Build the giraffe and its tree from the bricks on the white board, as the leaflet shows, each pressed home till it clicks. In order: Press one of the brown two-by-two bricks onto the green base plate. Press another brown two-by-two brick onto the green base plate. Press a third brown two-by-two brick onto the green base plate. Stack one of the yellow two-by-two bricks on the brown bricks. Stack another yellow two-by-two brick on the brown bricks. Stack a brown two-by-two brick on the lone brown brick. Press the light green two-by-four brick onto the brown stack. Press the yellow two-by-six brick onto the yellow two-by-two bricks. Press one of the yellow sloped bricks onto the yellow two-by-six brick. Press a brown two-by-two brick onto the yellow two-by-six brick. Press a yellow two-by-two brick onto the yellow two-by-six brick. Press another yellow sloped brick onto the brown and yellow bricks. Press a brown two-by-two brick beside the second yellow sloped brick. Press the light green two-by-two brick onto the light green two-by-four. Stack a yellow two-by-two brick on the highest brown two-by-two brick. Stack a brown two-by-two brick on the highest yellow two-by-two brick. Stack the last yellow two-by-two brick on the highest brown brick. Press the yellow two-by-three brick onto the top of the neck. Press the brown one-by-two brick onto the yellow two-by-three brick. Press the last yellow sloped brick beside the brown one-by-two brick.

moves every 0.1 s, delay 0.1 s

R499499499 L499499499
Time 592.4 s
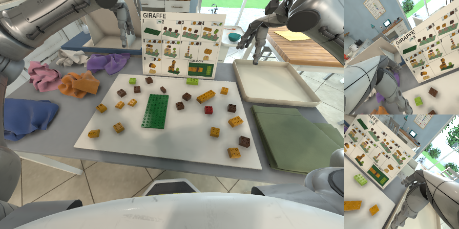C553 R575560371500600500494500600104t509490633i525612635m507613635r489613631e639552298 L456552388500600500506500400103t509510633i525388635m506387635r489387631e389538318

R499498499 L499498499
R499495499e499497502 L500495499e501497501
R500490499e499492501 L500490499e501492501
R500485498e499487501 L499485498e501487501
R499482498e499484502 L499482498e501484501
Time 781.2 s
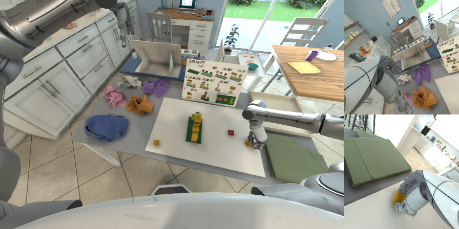C553 R623673326500600500531500405026t515530634i526572635m507572635r489543568e642574286 L456552388500600500506500400103t509510633i525388635m506387635r489387631e389538317

R498488499500501500500t502530489r500500497
R495481500500503500500t502529489r500500497
R486477502500509500500t502530489r500501497
R476475505500517500500t502530489r500501497
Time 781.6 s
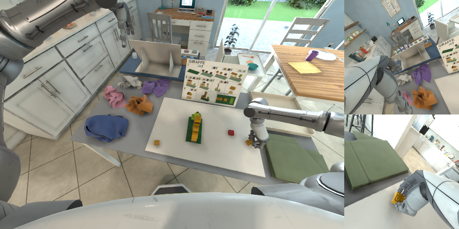C553 R621668326500600500528500404026t515530634i525572635m506572635r489544565e643571285 L456552388500600500506500400103t509510633i525388635m506387635r489387631e389538318

R466471508500524500500t502530489r500501497
R459467510500529500500t502530489r500501498
R453465510500532500500t502530489e496491511
R450465511500534501500t502530489r500502499e496490511
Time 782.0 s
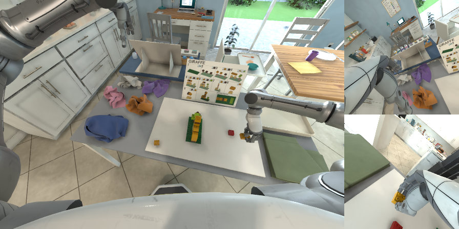C553 R607655330501600501491501400026t515530634i525572635m506572635r489545561e643568288 L456552388500600500506500400103t509510633i525388635m506387635r489387631e389538317

R449465511500536501500t502530489e497490509
R449467511499536501500t502530489e497492508
R448469512500537502500t501530489
R447470512500537502500t501530489
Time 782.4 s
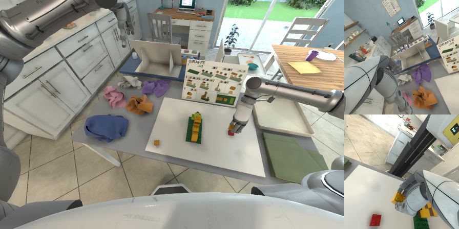C553 R585641335502600500443501418026t515530634i525572635m506572635r489547560e642563291 L456552388500600500506500400103t509510633i525388635m506387635r489387631e389538317

R447473511500537502500t501530489
R446476512500538502500t501530489
R446479512501538501500t501530489
R448482512501537501500t501530489
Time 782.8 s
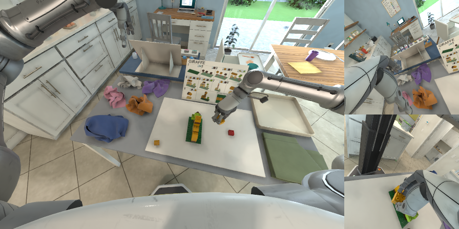C553 R563631341502600499408501460026t515530634i525572635m506572635r489547560e642561292 L456552388500600500506500400103t509510633i525388635m506387635r489387631e389538318

R452487510501534502500t501530489e494503509
R457493509501529502500t501530489
R465500507501523502500t500529489
R473505505502518501500t500529489
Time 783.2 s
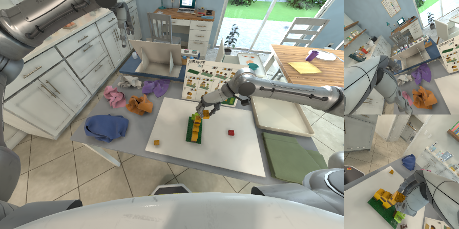C553 R544627346501600499400501505026t515530634i525572635m506572635r489547560e639562296 L456552388500600500506500400103t509510633i525388635m506387635r489387631e389538318

R483509502502512501500t500530489
R491511499501506501500t500530489
R497509499t500529489
R498504500t500529489
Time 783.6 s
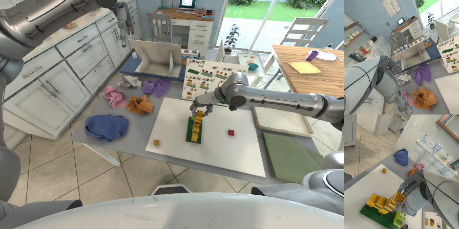C553 R538631347501600499402501520026t515530634i525572635m506572635r489547560e637568298 L456552388500600500506500400103t509510633i525388635m506387635r489387631e389538317

Rt500529489
Rt500529489
Rt499529489
Rt499529489
Rt499529489
Rt499529489
Rt499529489
R500499498500499500500t499529489
R500500498500498500500t499529489
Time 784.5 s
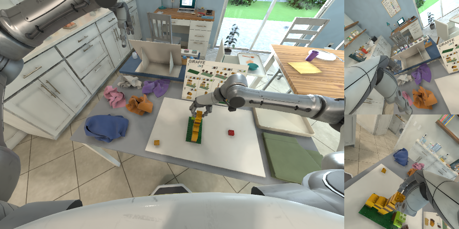C553 R538631347500600500402500520026t515530634i525572635m506572635r489547560e636569298 L456552388500600500506500400103t509510633i525388635m506387635r489387631e389538317

Rt499529489m500485494
R499500499t499529489
R499501500t498529489
R498503500t498529489
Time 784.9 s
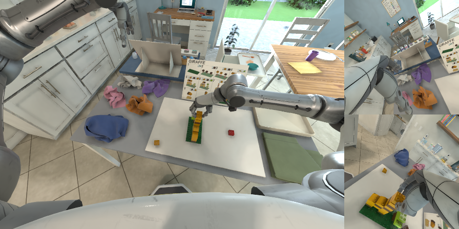C553 R538631347500600500402500518026t515530634i525572635m506572635r489547560e636569298 L456552388500600500506500400103t509510633i525388635m506387635r489387631e389538317

R499505499t498529489
R501506498t498530489m500486495
R501508498t498530489
R501509498t498530489
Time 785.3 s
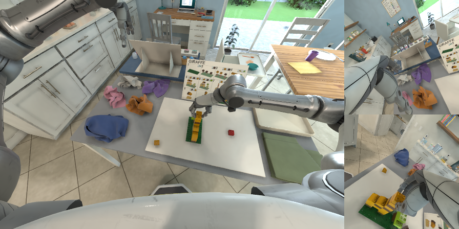C553 R538633347500600500402500518025t515530634i525572635m507572634r489547560e636570298 L456552388500600500506500400103t509510633i525388635m506387635r489387631e389538318

Rt498530489i498485496
Rt498530489
Rt503530489m498486495
Rt503530489
Rt502523493i499488497m499489497
R501505498t501508498i500496499m501496499
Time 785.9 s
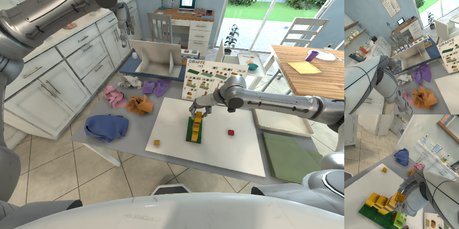C553 R538633348500600500402500518025t515530633i525572635m507572634r489547560e636571298 L456552388500600500506500400103t509510633i525388635m506387635r489387631e389538318

R500503499t500499500i500501500m501500500
R500502499m501501500
R500500498i500501500
R500497498t500500499i500501500m500501500
R500495499t500498500i500503500m500503500
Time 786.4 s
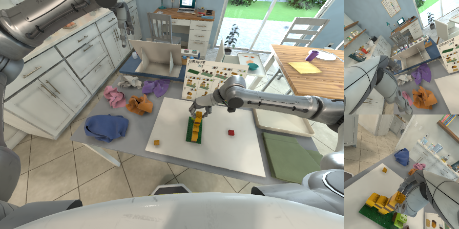C553 R538633347500600500402500518030t515527634i526573635m508573635r489547560e636570298 L456552388500600500506500400103t509510633i525388635m506387635r489387631e389538317

R500487501501499500500t499494500i500506500m500506500r500499503
R502480505501496500500t499495501i500505500m499506500r500499506
R505479517500490500500i500502500m499503500
R508481529499483500500m499500500r500499506
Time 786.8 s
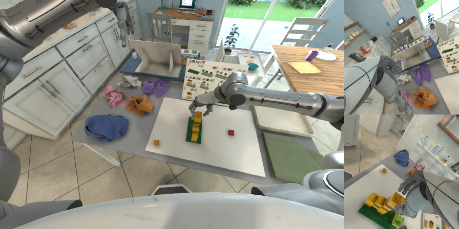C553 R538629348500600501401500516039t514523634i526579635m508579635r489546563e636567299 L456552388500600500506500400103t509510633i525388635m506387635r489387631e389538318

R510492537499478500500t500501500r500498505
R511508540500476500500t500501500r500498504
R511529539500477500500
R511546536500479499500r500500501
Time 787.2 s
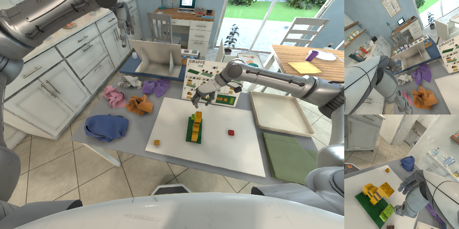C553 R543627363500600500401500486040t514523634i526579635m507579635r489544570e629565308 L456552388500600500506500400103t509510633i525388635m506387635r489387631e389538317

R510558532500480499500r500500501
R509560529501482499500e452530525
R507558521501487499500e454526521
R504551514501491498500
